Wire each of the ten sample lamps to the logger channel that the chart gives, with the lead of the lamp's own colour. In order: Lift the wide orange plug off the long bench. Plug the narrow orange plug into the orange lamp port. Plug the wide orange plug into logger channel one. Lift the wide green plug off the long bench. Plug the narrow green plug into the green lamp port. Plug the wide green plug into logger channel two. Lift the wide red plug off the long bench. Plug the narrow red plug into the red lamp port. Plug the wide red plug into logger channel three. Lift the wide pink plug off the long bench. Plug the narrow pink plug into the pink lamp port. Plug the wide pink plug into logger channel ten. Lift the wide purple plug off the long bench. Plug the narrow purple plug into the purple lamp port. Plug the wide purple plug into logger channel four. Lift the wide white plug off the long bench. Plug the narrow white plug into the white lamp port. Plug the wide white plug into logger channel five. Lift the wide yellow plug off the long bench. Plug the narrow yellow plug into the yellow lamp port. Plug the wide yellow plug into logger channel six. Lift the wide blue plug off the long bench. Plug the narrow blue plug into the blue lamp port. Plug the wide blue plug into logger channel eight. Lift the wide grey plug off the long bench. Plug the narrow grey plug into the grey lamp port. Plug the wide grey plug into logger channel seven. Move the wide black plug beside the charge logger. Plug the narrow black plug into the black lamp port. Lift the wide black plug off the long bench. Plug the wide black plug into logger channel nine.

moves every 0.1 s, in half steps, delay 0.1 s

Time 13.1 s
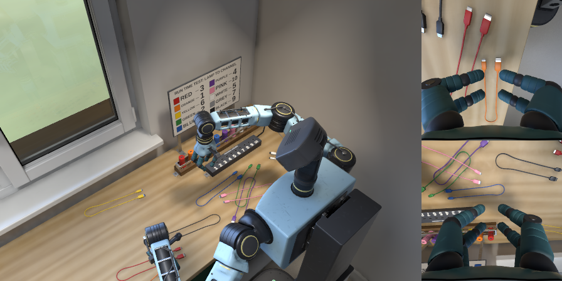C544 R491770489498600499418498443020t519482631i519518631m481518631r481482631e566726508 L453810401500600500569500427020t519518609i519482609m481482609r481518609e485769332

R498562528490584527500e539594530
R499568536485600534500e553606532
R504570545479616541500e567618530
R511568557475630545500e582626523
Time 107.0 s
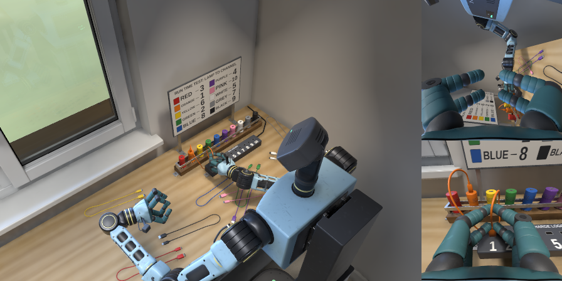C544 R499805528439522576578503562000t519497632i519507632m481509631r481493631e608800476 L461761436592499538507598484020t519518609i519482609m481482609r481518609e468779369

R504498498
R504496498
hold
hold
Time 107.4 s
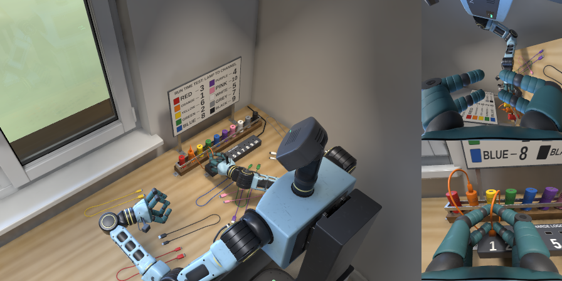C544 R499805528439523576578503562000t519497632i519507632m481509631r481493631e608800475 L461761437592499538507598484020t519518609i519482609m481482609r481518609e468780369

hold
hold
hold
hold
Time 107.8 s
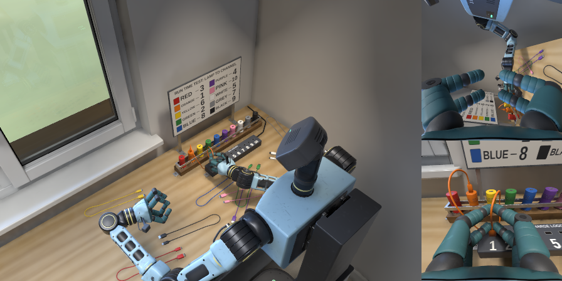C544 R499805528439523576578503562000t519497632i519507632m481509631r481493631e608800475 L461761437592499538507598484020t519518609i519482609m481482609r481518609e468780369

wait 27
Rt500508495i500484492m500488494r500513494
Rt500498498i500496496m500497498r500503498
Rt500490499i500506498m500505500r500494500
Rt500490500i500508499m500506500r500492500
Ri500508500m500506500r500492500
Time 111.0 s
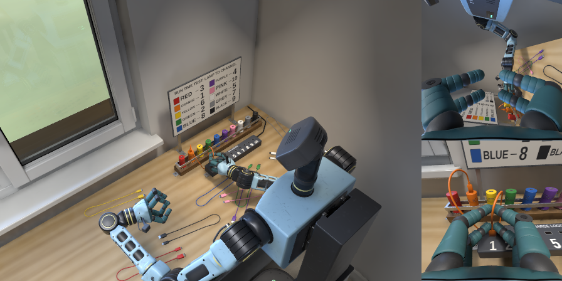C544 R499805528439523576578503562000t519493631i519507631m481510631r481491631e608800475 L461761437592499538507598484020t519518609i519482609m481482609r481518609e468780369

Rr500495500
Rm500501500r500498500
hold
hold
R507496497
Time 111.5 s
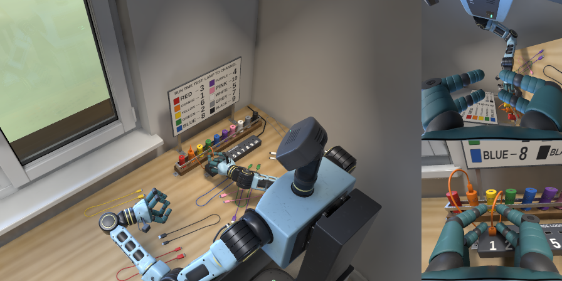C544 R499804528439523576578503562013t519485631i519515631m481515631r481484631e608800475 L461761437592499538507598484020t519518609i519482609m481482609r481518609e468780369

R511492490
R522486476
R533478462
R546472447e541504483
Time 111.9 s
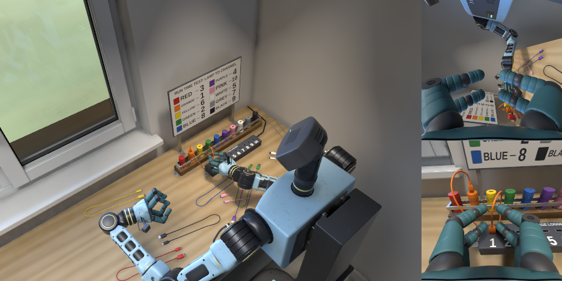C544 R501803526439523576578503562013t519485631i519515631m481515631r481484631e610801475 L461761437592499538507598484020t519518609i519482609m481482609r481518609e468780369

R553466439
R549468446
R540472454t500496500i500504500m500504500r500497500
R530458466
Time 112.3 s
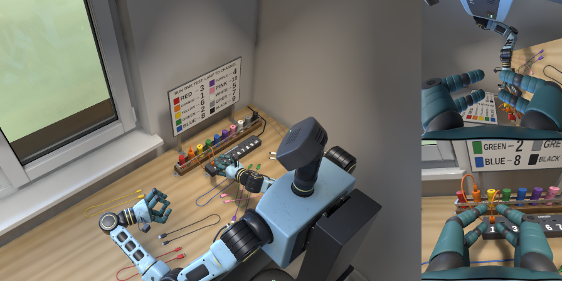C544 R508799517439523575578503563013t519485631i519515631m481515631r481484631e616801472 L461761437592499538507598484020t519518609i519482609m481482609r481518609e468780369

R525440473i500503500
R522424476e496500502
R520420477502498499500e492500506
R515440484503492492500e493498519
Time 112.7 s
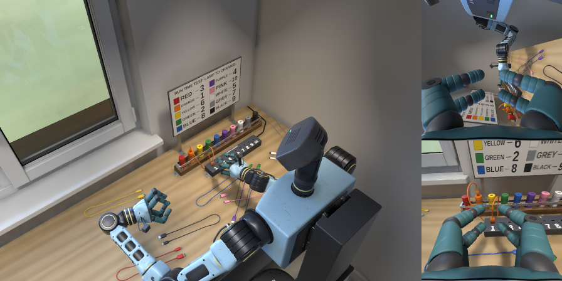C544 R512790512439523576578503562020t519482631i519518631m481519631r481482631e618801469 L461761437592499538507598484020t519518609i519482609m481482609r481518609e468780369

R509466491506484480500e497494530
R504490500511470457500e503484558
R504502505516456435500e503470585
R511508508520444420500
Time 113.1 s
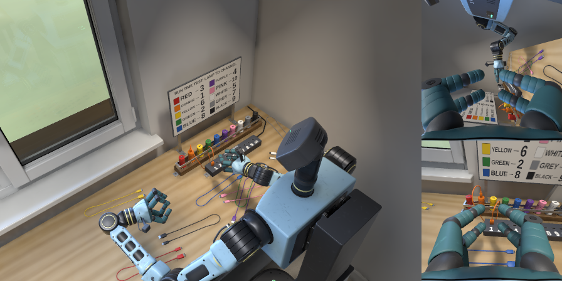C544 R513784511435529570571491570021t519481631i519518631m481519631r481481631e618801474 L461761437592499538507598484020t519518609i519482609m481482609r481518609e468780369

R517510512522436410500
R527512514522432406500
R535514519521432404500e491430613
R549514523519432405500
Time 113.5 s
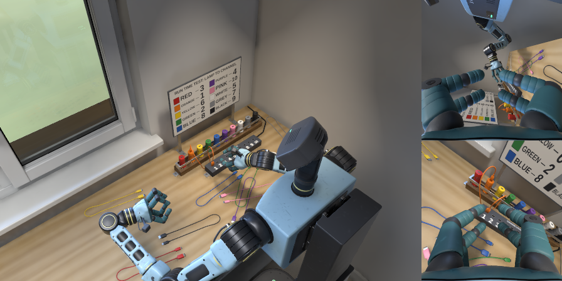C544 R515787512435554553532456584021t519481631i519518631m481519631r481481631e618794490 L461761437592499538507598484020t519518609i519482609m481482609r481518609e468780369

R558516530515430406500
R569516534507430408500
R578516538502430411500
R587516539493428415500
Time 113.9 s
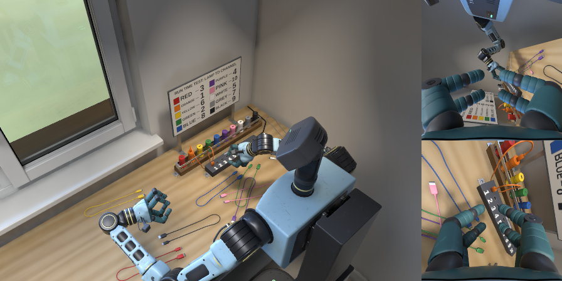C544 R524791516452580537475447581021t519481631i519518631m481519631r481481631e618782505 L461761437592499538507598484020t519518609i519482609m481482609r481518609e468780369

R593514538485426421500e513430551
R601514536473424429500e531416552
R604514533465426439500e543406548
R595522528461434454500e547420533
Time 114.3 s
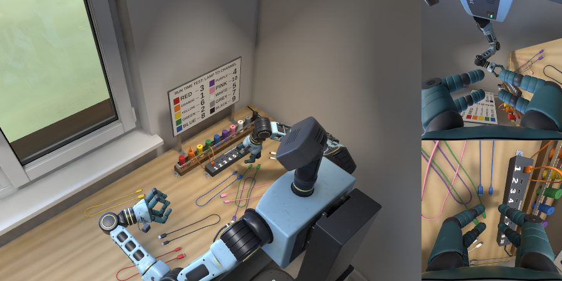C544 R539794521479596516427474563021t519481631i519519631m481519631r481481631e620771513 L461761437592499538507598484020t519518609i519482609m481482609r481518609e468780369

R581536521463448469500e538450515
R554560512474466482500e529484500
R531576505484482490500
R514574502
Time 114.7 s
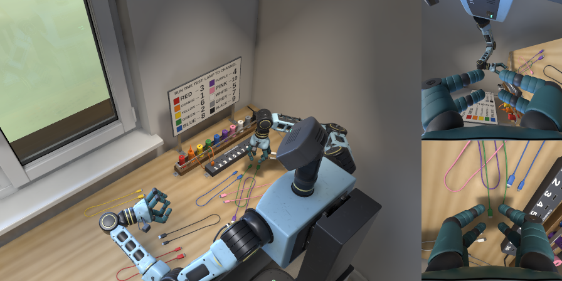C544 R551800524495600494410498543021t519481631i519518631m481519631r481481631e627762517 L461761437592500538507598484020t519518609i519482609m481482609r481518609e468780369

R506558499
R504536500
R502518499500500500500
R502506499
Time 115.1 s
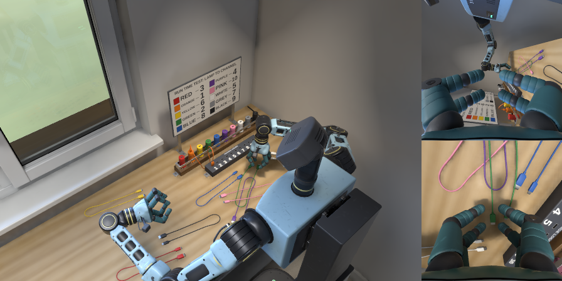C544 R552809524496600492409500541021t519481631i519519631m481519631r481481631e629764515 L461761437592499538507598484020t519518609i519482609m481482609r481518609e468780369

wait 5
R500498500
hold
hold
hold
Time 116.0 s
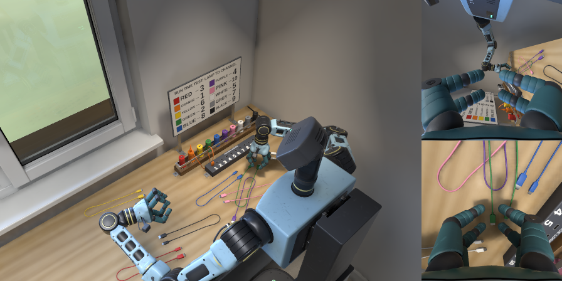C544 R552810524496600492409500541021t519481631i519518631m481519631r481481631e629764515 L461761437592499538507598484020t519518609i519482609m481482609r481518609e468780369

R502508499500498500500
R502520504
R503536505500496500500
R502548508500496500500
